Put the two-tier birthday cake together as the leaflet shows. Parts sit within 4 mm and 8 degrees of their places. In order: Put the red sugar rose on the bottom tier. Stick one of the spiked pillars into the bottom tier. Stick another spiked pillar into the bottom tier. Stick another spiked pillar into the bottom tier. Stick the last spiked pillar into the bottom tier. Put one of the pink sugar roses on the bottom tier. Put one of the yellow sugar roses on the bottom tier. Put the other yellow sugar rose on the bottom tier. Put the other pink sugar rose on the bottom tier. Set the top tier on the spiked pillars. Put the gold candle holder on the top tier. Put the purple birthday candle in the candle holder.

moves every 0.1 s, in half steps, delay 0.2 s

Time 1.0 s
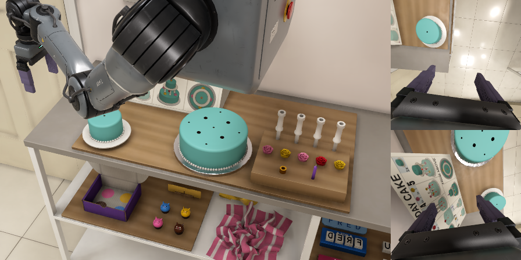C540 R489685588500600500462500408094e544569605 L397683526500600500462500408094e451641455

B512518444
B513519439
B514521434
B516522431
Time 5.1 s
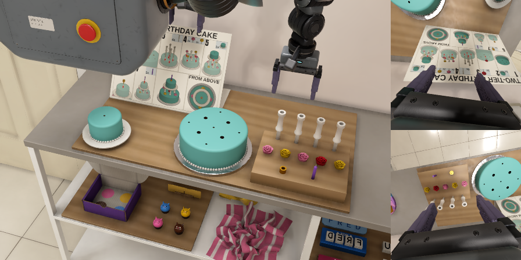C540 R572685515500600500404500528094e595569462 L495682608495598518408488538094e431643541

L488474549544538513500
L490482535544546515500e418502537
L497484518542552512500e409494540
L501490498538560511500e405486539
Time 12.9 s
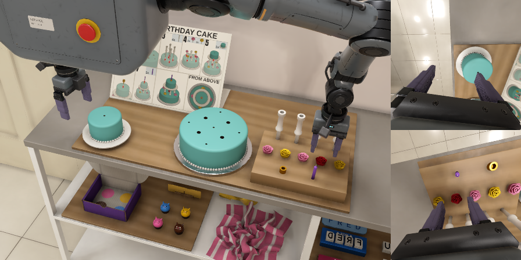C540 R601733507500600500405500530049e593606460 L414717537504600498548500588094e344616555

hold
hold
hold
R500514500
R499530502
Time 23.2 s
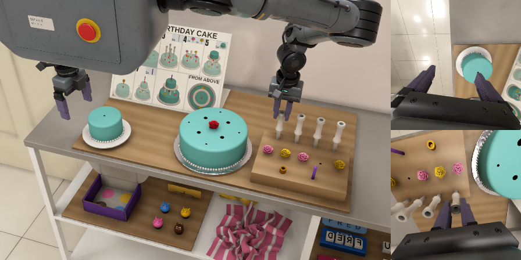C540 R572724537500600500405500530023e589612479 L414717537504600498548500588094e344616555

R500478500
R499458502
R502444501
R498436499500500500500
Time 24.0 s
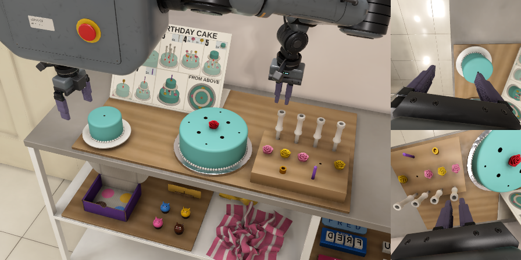C540 R570707538500600500405500530019e592605476 L414717537504600498548500588094e344616555

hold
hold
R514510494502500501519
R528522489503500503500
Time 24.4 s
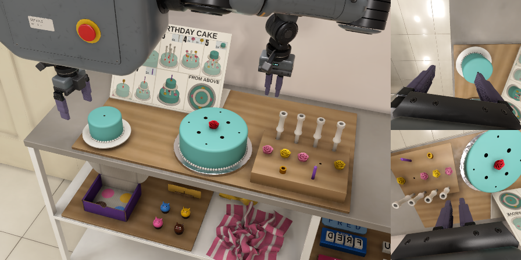C540 R563702539500600500405500530019e591604479 L414717537504600498548500588094e344617555

R544536484505500504500
R548544485505500504500
R533542487503500503500
R516534494504500501500
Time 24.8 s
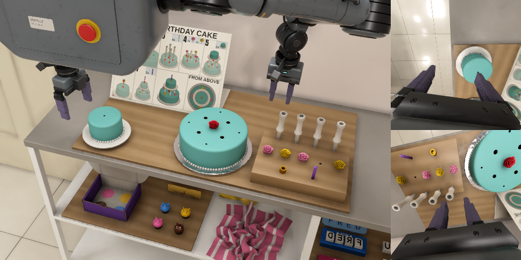C540 R570708537498600503405497530038e592604474 L414717537504600498548500588094e344617555

R505518497
hold
R500500500
hold
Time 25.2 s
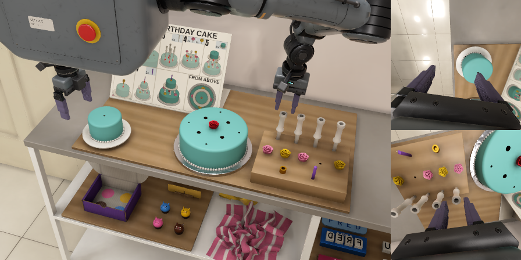C540 R574714535497600505405496530038e592605472 L414717537504600498548500588094e344617555

R499504502
R497522503
R495540503
R498544501
R499536502
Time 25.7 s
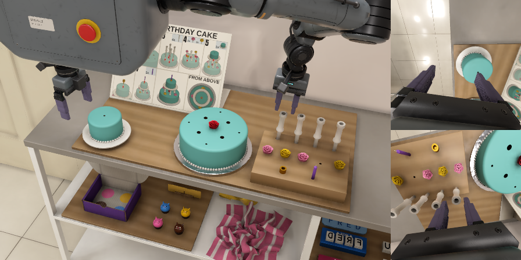C540 R573716536497600505405496530038e592607473 L414717537504600498548500588094e344617555

R500518500
R500504500500500500500
hold
R500500500500500500481
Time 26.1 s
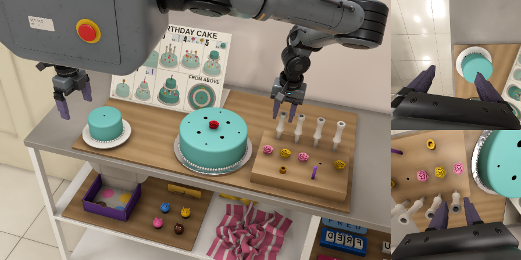C540 R573724536497600505405496530038e590610475 L414717537504600498548500588094e344617555

hold
hold
hold
hold
hold
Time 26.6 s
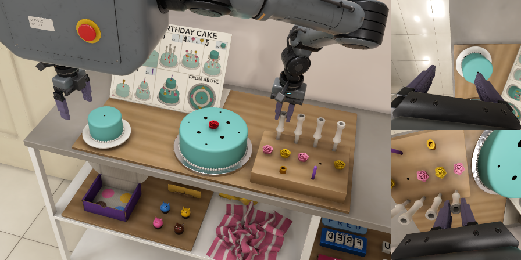C540 R573724536497600504405496530023e590610475 L414717537504600498548500588094e344617555

R500496500
R500478500
R501458502
R501442502
R498434501
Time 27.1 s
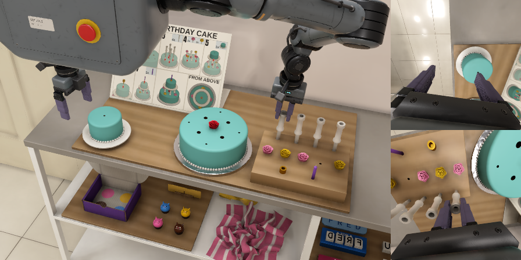C540 R573722536497600505405496530023e591609474 L414717537504600498548500588094e344617555

R482438503e507474496
R462444508498500499500e504480509
R437452515e499490525
R417460520498500499500e493504540
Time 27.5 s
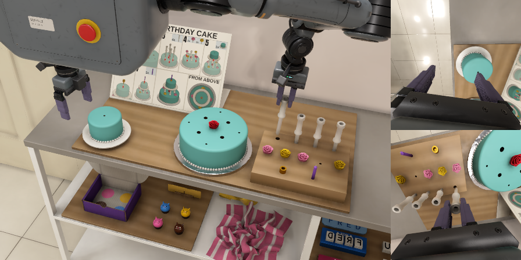C540 R572710536497600505405496530023e593604472 L414717537504600498548500588094e344616555

R406468521496500499500
R406474523
R404480522498500499500e477508570
R402484521498500499500e474492582
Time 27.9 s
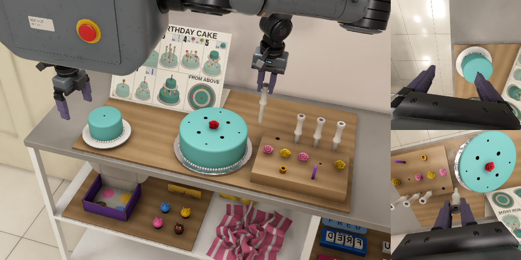C540 R555699540498600503405497530023e591604480 L414717537504600498548500588094e344617555

R402488523e464482594
R404494522498500499500e458480594
R406500521496500499500e450480594
R415504519e448494579
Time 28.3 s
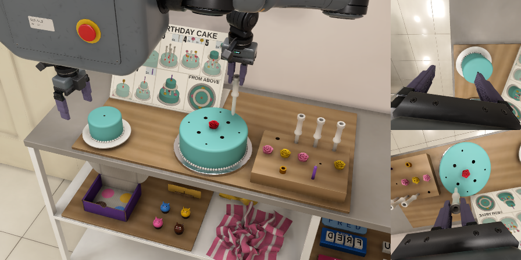C540 R533695545499600502405498530023e585603497 L414717537504600498548500588094e344617555

R442512514e461508549
R467518505
R487512502500500500500
hold
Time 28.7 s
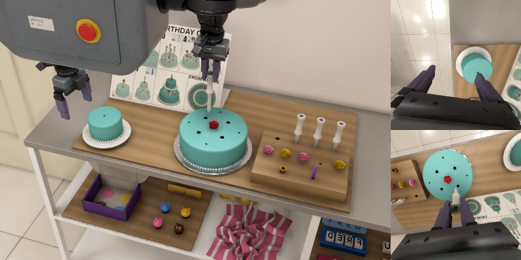C540 R515696549500600500405500530023e574602514 L413717537504600498548500588094e344617555

hold
hold
R501514498
R501526498
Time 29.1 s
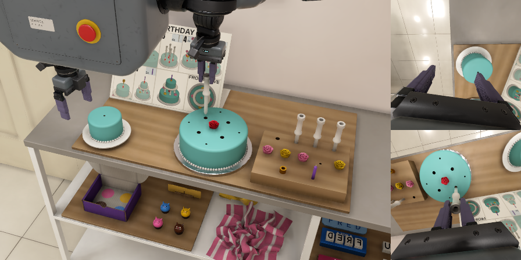C540 R513698549500600500405500530023e573603515 L414717537504600498548500588094e344617555

R501528498
R500528500
R500544500
R500562500
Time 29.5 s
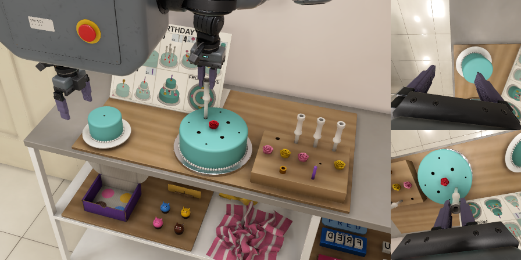C540 R514702549500600500405500530023e572605515 L414717537504600498548500588094e344617555

R500570500
R500566500e483530501
R499548502e487518502
R501526502
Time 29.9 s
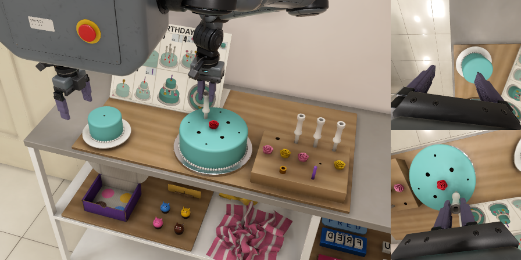C540 R514717548500600500405500530023e570612514 L414717537504600498548500588094e344617555

R500510500
hold
R500500500
hold
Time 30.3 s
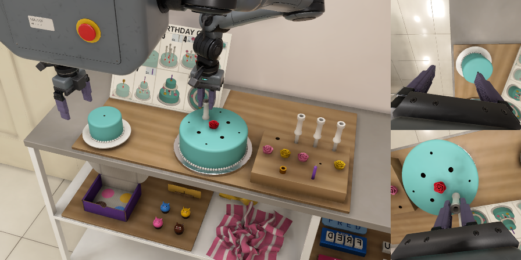C540 R514722549500600500405500530023e568615515 L414717537504600498548500588094e344616555

R500500500500500500515
hold
hold
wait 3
R500496500
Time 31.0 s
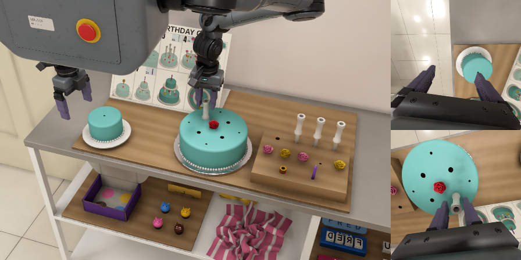C540 R513722549500600500405500530035e568615515 L414717537504600498548500588094e344616555

R500476500
R504454499
R520442497
R540442491
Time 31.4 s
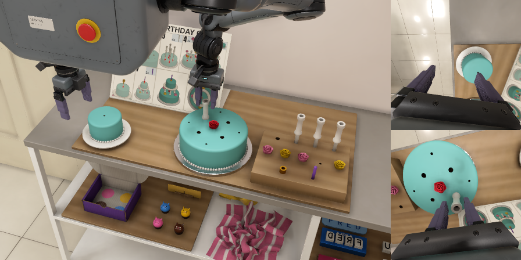C540 R513721549500600500405500530038e568614515 L414717537504600498548500588094e344616555

R565450484
R587464480e556458443
R600478477e552462436
R603488476e548472427
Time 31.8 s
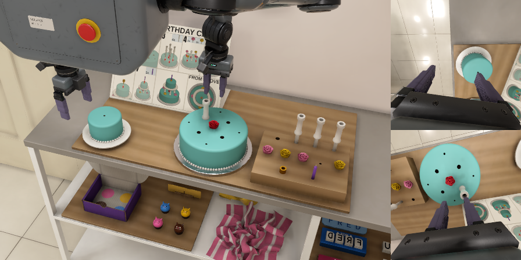C540 R522707547500600500405500530038e577607509 L414717537504600498548500588094e344616555

R603496476e540478428
R603502476e532482432
R603506476e527482435
R603510476
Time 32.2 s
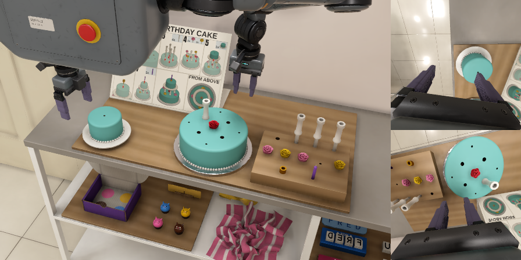C540 R542704543500600500405500530038e588600493 L414717537504600498548500588094e344617555

R602514478
R600518477
R594524477
R583528480
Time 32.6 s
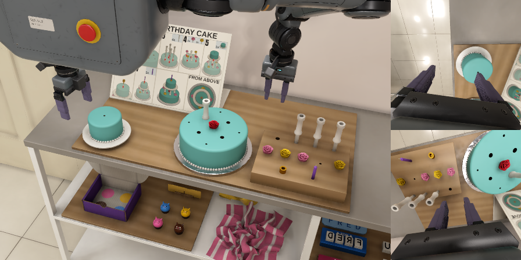C540 R568706537500600500405500530038e593597480 L414717537504600498548500588094e344617555

R556530487
R526528495
R509516498
hold
